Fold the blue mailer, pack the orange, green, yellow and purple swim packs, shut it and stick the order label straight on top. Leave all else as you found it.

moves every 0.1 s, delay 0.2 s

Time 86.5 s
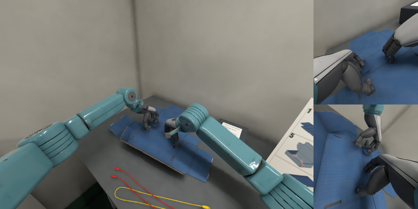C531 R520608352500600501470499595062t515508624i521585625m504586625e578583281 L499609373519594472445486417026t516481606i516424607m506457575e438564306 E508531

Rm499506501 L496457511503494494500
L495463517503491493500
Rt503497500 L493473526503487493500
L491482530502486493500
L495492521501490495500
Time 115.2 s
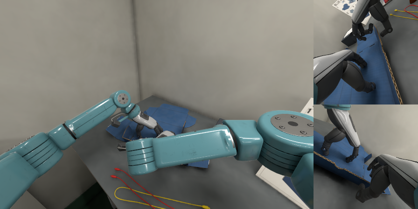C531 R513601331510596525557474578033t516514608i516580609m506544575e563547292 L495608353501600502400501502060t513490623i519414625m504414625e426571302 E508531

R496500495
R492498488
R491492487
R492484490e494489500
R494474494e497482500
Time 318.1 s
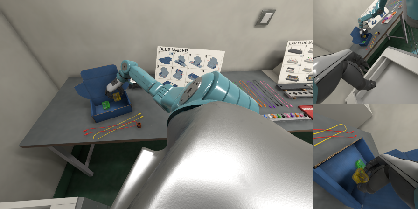C546 R441634393489596525408500461036t515521624i521572625m504572625e514590342 L387576218502600499483499401052t515487625i521420625m504420625e414562144 E433547

R500515500
R500505500
hold
hold
hold
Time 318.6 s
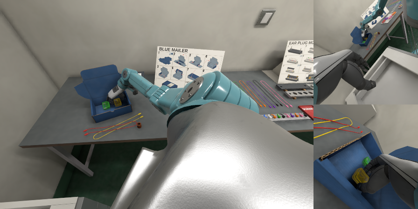C546 R440645393489596525409500459036t515521624i521572625m504572625e511590341 L387576218502600499483499401052t515487625i521420625m504420625e414562145 E433547

Rt501511498i500493499m500496499
Rt500504500i500498500m500499500
Rt500499500i500501500m500501500
Rt500499500i500501500m500501500
Rt500498500i500502500m500502500
Rt500498500i500502500m500502500
Rt500494500i500506500m500506500
Rt500495500
Ri500504500
Rt501499500i500502500
R500496500
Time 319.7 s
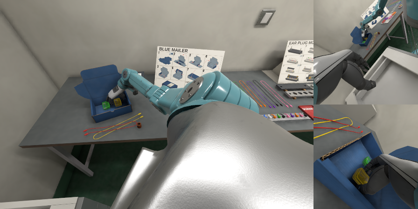C546 R440645393489596525409500459049t514514624i521578625m503579625e511590340 L387576218502600499483499401052t515487625i521420625m504420625e414562144 E433547

R502479501m501501500
R506461501
R515457502
R524465503500500500500
R534476504500501500500e528502502
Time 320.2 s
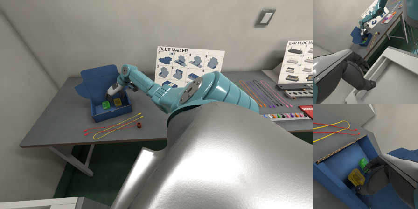C546 R441636393489596525409500459052t515513624i521580625m504580625e514590342 L387576218502600499483499401052t515487625i521420625m504420625e414562144 E433547

R542484504500502500500
R547491501499505500500
R547495499499508501500
R545499495498512501500
R542500492498515501500
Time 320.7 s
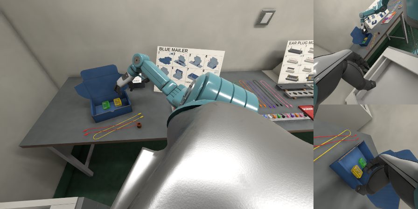C546 R459624395490596525407500463052t515513624i521580625m504581625e531591342 L387576218502600499483500401052t515487625i521420625m504420625e414562144 E433547

R540501489498518500500
R539500489498519500500e528515471
R539501488498519500500e524515469
R540501488498519501500
R540501488498520501500
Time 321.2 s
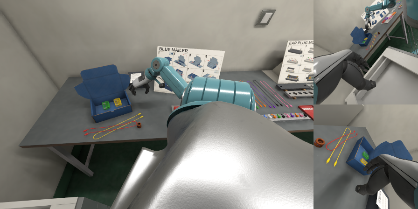C546 R482624390495597525401497490052t515513624i521580625m504581625e549598330 L387576218502600499483500401052t515487625i521420625m504420625e414562144 E433547

R539501488498520500500
R538501488498520500500
R538501488498519501500
R539501488498519501500e509507467
R539501488498519500500
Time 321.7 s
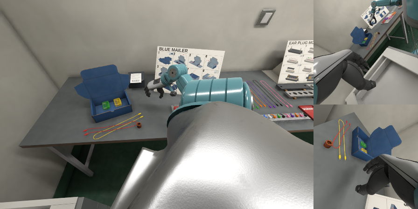C546 R503624384502597522403496526052t515513624i521580625m504581625e560603313 L387576218502600499483500401052t515487625i521420625m504420625e414562144 E433547

R539501488498520500500
R539501488498520501500
R539501488498520501500
R539501488498519501500
R539501488498519500500
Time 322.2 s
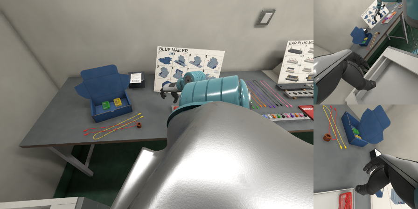C546 R524624377507598517419495558052t515513624i521580625m504581625e564606296 L387576218502600499483499401052t515487625i521420625m504420625e414562144 E433547

R539501488498520500500e499502476
R539501488498520501500e497502478
R539501488498520501500e498500479
R539501488498519500500e499499481
R540501488498519500500
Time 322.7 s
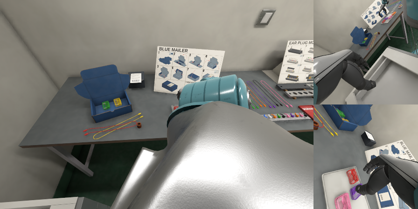C546 R544625371510599511445496583052t515513624i521580625m504581625e565606282 L387576218502600499483499401052t515487625i521420625m504420625e414562144 E433547

R539502489498519501500
R538503489498519501500e511490483
R534506490498517500500e519484481
R530511491499515500500e520482481
R522519494499511500500e516484483
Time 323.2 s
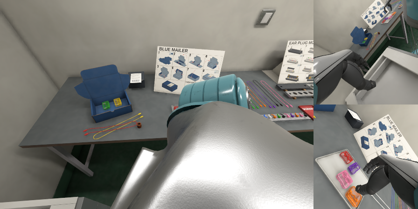C546 R565626364510599504477499597052t515513624i521580625m504581625e567604273 L387576218502600499483499401052t515487625i521420625m504420625e414562144 E433547

R515523495499507500500e512487486
R508516497500504500500e506492492
hold
R499501500
hold
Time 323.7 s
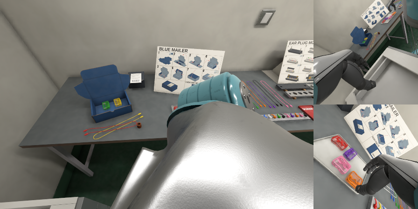C546 R575634361511599500494501600052t515513624i521580625m504581625e574597266 L387576218502600499483499401052t515487625i521420625m504420625e414562144 E433547

hold
R499512501500499500500e506495498
R498523501e511490498
R499525500500499500500e511490498
R500519500e508492499
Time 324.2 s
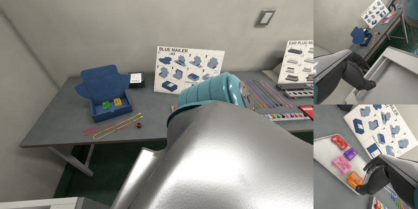C546 R575636361511599500494500600052t515513624i521580625m504581625e575596266 L387576218502600499483499401052t515487625i521420625m504420625e414562144 E433547

R500511500e505495500
hold
hold
hold
Rt500505500i500495500m500495500
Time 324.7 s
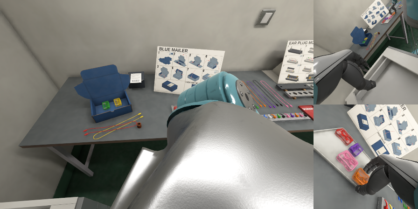C546 R575644361511599500493500600052t515513624i521580625m504581625e578593265 L387576218502600499483499401052t515487625i521420625m504420625e414562144 E433547

hold
Rt500505500i500495500m500495500
Rt500504500i500495500m500495500
Rt500504500i500495500m500495500
Rt500504500i500495500m500495500
Rt499500500i500499500m499500500
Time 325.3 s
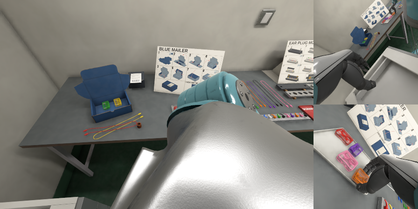C546 R575644361511599500493500600040t515519624i521573626m504574625e578593265 L387576218502600499483499401052t515487625i521420625m504420625e414562144 E433547

Rt500506499i500496499m500499499
Rt501513498i500493498m500497499
Rt501517497i499490498m500495499
Rm500495499
Rt501516497i499489498m500494499
hold
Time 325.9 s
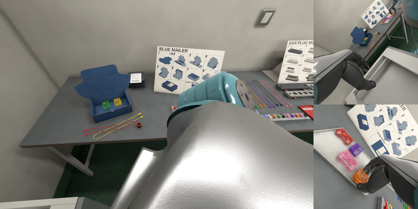C546 R575644361511599500493500600037t515520624i521571625m504572625e578593265 L387576218502600499483499401052t515487625i521420625m504420625e414562144 E433547

hold
R495484502500497500500e514486503
R489469503500494500500e522478506
R482467505500491500500e516485508
R476474506500488500500e510493512
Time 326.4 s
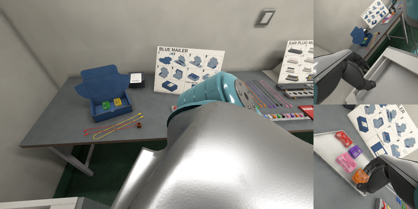C546 R573640362511599501491500600036t515520624i521571625m504572626e580591265 L387576218502600499483499401052t515487625i521420625m504420625e414562144 E433547

R470481509500485500500e510494516
R468485509500483500500e510494520
R466488510500481501500
R464489510500481501500
R463490511500481500500
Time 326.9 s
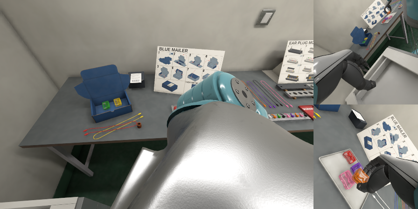C546 R559628365510599504466500594036t515520624i521571625m504571626e587585273 L387576218502600499483499401052t515487625i521420625m504420625e414562144 E433547

R462491511500481500500
R459493512500481500500
R457495513500481500500
R454497513500481501500
R452497514500482501500
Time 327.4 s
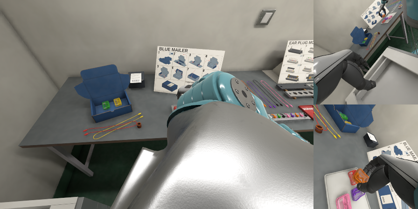C546 R539624371509599507436500577036t515520624i521571625m504571626e590583289 L387576218502600499483499401052t515487625i521420625m504420625e414562145 E433547

R451498514500482500500
R450498514500481500500
R450498515500481501500
R451498515500481501500
R451499514500481500500
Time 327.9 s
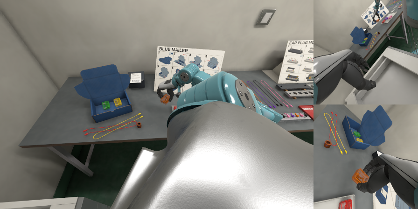C546 R513623379506599509414500551036t515520624i521571625m504571626e585582312 L387576218502600499483499401052t515487625i521420625m504420625e414562144 E433547

R451499514500481500500
R450498514500481501500
R450498513500482501500
R450499509500482501500
R451500505500483501500
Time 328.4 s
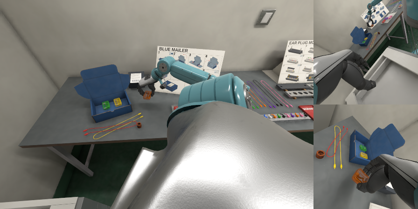C546 R487622386502599510402501518036t515520624i521571625m504571626e570577336 L387576218502600499483499401052t515487625i521420625m504420625e414562144 E433547

R452500499501484501500e461493522
R452501492501485501500e459505514
R451503483500486501500
R451504479500486501500
R451503477500487501500
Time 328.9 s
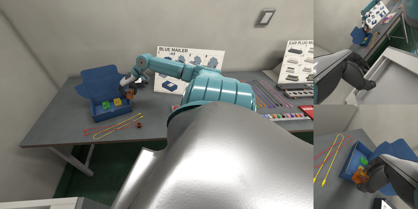C546 R462622386499599511401501489036t515520624i521571625m504571626e550571351 L387576218502600499483499401052t515487625i521420625m504420625e414562144 E433547

R452504476500487500500
R456507477500488500500
R461511480500490501500
R470518485500492501500
R479525489500495500500
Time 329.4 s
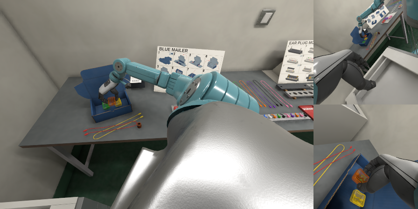C546 R438625375497599510406500467036t515520624i521571625m504571626e527580350 L387576218502600499483499401052t515487625i521420625m504420625e414562145 E433547

R488530494500497500500
R495531497
R498529499
R500525499
R500515499
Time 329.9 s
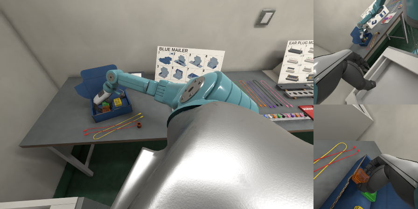C546 R430639371496600509408500460036t515520624i521571625m504571626e515585346 L387576218502600499483499401052t515487625i521420625m504420625e414562144 E433547

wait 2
Rt501513498i500492499m500496499
Rt500504500i500497500m500499500
Rt500499500i500501500m500501500
Rt500499500m500501500
Rt500498500i500502500m500502500
Rt500498500i500502500m500503500
Rt500495500i500506500m500506500
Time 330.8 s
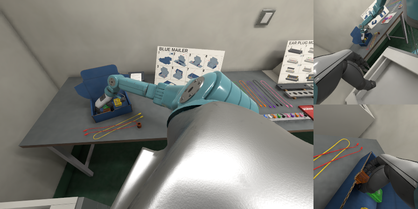C546 R429644370496599509408500460039t515518625i521573626m504573626e513587344 L387576218502600499483499401052t515487625i521420625m504420625e414562145 E433547

Ri500507500m500507500
Rm500505500
hold
hold
hold
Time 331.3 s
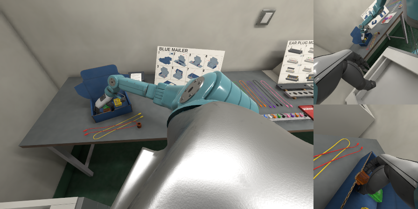C546 R430645370496599509408500460052t515514625i521580626m504580626e513587344 L387576218502600499483499401052t515487625i521420625m504420625e414562144 E433547

R500497501
R502480502
R505462503
R511458506
R519465509
R529477515
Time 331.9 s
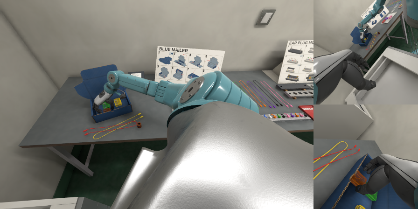C546 R430637371496599510408500460053t515513625i521580626m504581626e516585346 L387576218502600499483499401052t515487625i521420625m504420625e414562144 E433547

R537485519
R544492522
R547495523
R548497523
R549497520500501500500
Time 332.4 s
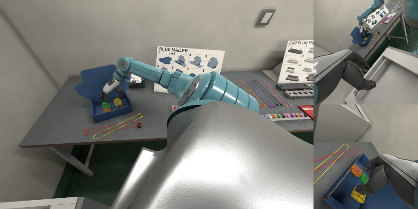C546 R446625379496599510408500460053t515513625i521580626m504581626e530578351 L387576218502600499483500401052t515487625i521420625m504420625e414562144 E433547

R551499515500502500500
R551500509500503499500
R551500502500505499500e540498486
R552501498500506500500e540510477
R555503495500507500500
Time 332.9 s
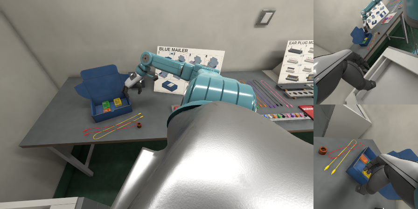C546 R472624388496599510407500463053t515513625i521580626m504581626e550570351 L387576218502600499483500401052t515487625i521420625m504420625e414562144 E433547

R556503494500507499500
R556502494499507498500
R555502494499508499500
R555503493499508499500
R555504493500507499500
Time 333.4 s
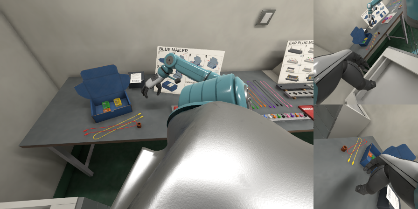C546 R500624386496599511404499474053t515513625i521580626m504581626e570576337 L387576218502600499483500401052t515487625i521420625m504420625e414562144 E433547

R555503493500507499500
R554503493499507499500e521499471
R553503493499507499500e519497473
R551504493500507499500e515498475
R546508494500506500500e511499478
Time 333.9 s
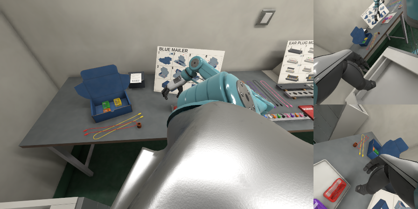C546 R529625382498599511401500487053t515513625i521580626m504581626e583578320 L387576218502600499483500401052t515487625i521420625m504420625e414562144 E433547

R540512495500505500500
R530519496500504499500
R519523498500503499500
R509517499
R503507500
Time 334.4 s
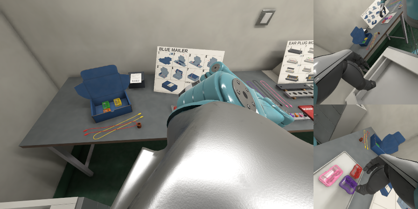C546 R551630380499599511400500497053t515513625i521580626m504581626e588579310 L387576218502600499483500401052t515487625i521420625m504420625e414562144 E433547

hold
hold
R503510500499500500500t501503500i500497500m500497500
R506520500t501506499i500497499m500498499
R505521500t500502500i500498500m500497500
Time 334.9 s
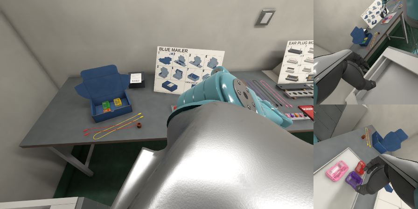C546 R554635379500599511400500498053t515513625i521580626m504581626e588580309 L387576218502600499483499401052t515487625i521420625m504420625e414562144 E433547

R502515499m500499500
R501511499t500499500
R500509500
R500506500
hold
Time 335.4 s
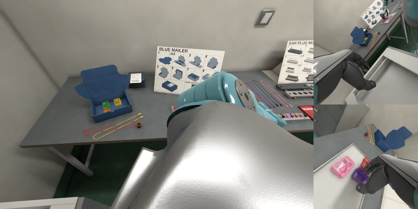C546 R555643379500599510400500498048t515516625i521579626m504578626e586583310 L387576218502600499483500401052t515487625i521420625m504420625e414562145 E433547

hold
hold
R500501500t500505500i500494500m500495500
hold
Ri500494500m500495500
Rt500499500m500495500
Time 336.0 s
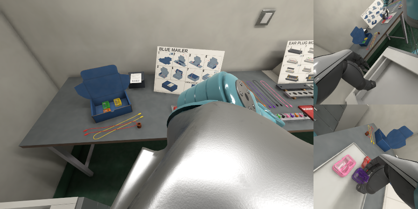C546 R555644379499599510400500498042t515518624i521575626m504575625e585583309 L387576218502600499483499401052t515487625i521420625m504420625e414562144 E433547

Rt500503500i500496499m500499500
Rt501510498i500493498m500498499
Rt501517497i500490498m501497499
Rt501517497
Rt501517497i500489498m500495499
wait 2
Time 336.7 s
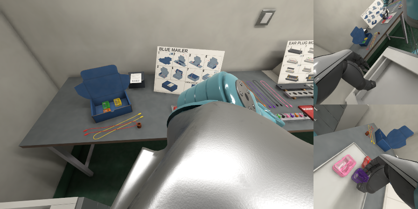C546 R555644379500599510400500498036t515521624i521572626m504572625e585583310 L387576218502600499483499401052t515487625i521420625m504420625e414562144 E433547

R493483501500499500500
R485467503500497500500
R475463504500496500500
R467469505500496500500
R460476507500495500500
R454481507500494500500
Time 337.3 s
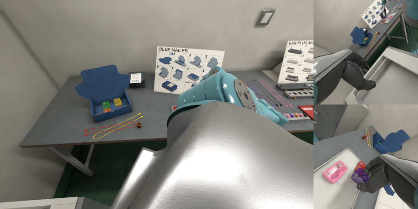C546 R550634380500599510400500495036t515521624i521571626m504572625e587580311 L387576218502600499483499401052t515487625i521420625m504420625e414562145 E433547

R450486507500494501500
R449489508500494501500
R448493508500494500500e483494530
R448495508500494500500
R447497508500495501500
